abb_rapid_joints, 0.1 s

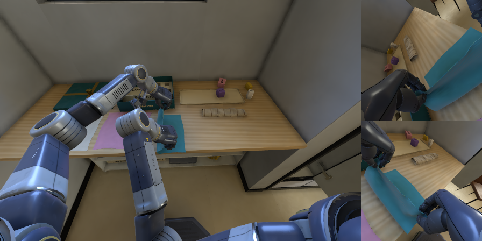R joints 95 -60 -121 84 -81 -98 82, 439 54 929, 14 21 -97, 38 -91 -15, 0, tips 15 44 122, 21 56 125, 4 54 124, -12 50 121, -27 52 109. L joints 17 80 -75 50 90 -68 -65, 649 63 929, 26 15 -95, -5 99 15, 0, tips 15 -47 121, 22 -56 125, 4 -56 124, -13 -51 122, -28 -53 109. Torso joints 555. Base. Camera 113 -3 1415, 67 -4 -74, -5 -100 0
T_ROB_R: MoveAbsJ [95.0,-59.6,-120.9,84.4,-81.4,-97.6,81.7], vmax, fine, tool0;
T_ROB_R: g_MoveTo 0.0;
T_ROB_R: Set_thumb [14.7,43.9,122.1];
T_ROB_R: Set_index [20.7,55.6,125.2];
T_ROB_R: Set_middle [4.2,53.6,124.1];
T_ROB_R: Set_ring [-12.5,49.8,121.5];
T_ROB_R: Set_little [-27.3,52.1,109.3];
T_ROB_L: MoveAbsJ [16.8,79.8,-74.7,50.3,89.7,-68.0,-64.6], vmax, fine, tool0;
T_ROB_L: g_MoveTo 0.0;
T_ROB_L: Set_thumb [15.0,-47.0,121.4];
T_ROB_L: Set_index [21.9,-55.9,125.3];
T_ROB_L: Set_middle [4.4,-56.0,124.3];
T_ROB_L: Set_ring [-12.6,-51.2,121.8];
T_ROB_L: Set_little [-27.9,-53.2,109.4];
Set_torso [555.2];
Set_base [0.0,0.0,0.0];

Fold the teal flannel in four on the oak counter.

T_ROB_R: MoveAbsJ [95.5,-58.5,-118.4,87.8,-79.0,-96.5,80.9], vmax, fine, tool0;
T_ROB_R: Set_thumb [17.7,59.2,115.3];
T_ROB_R: Set_index [19.9,44.1,120.7];
T_ROB_R: Set_middle [4.4,49.8,122.2];
T_ROB_R: Set_little [-27.2,52.1,109.3];
T_ROB_L: MoveAbsJ [13.3,79.9,-76.0,48.3,87.3,-67.0,-62.4], vmax, fine, tool0;
T_ROB_L: Set_thumb [17.3,-60.2,115.7];
T_ROB_L: Set_index [19.8,-44.8,120.8];
T_ROB_L: Set_middle [4.5,-51.5,122.5];
T_ROB_L: Set_ring [-12.6,-51.1,121.8];
T_ROB_L: Set_little [-27.8,-53.7,109.4];
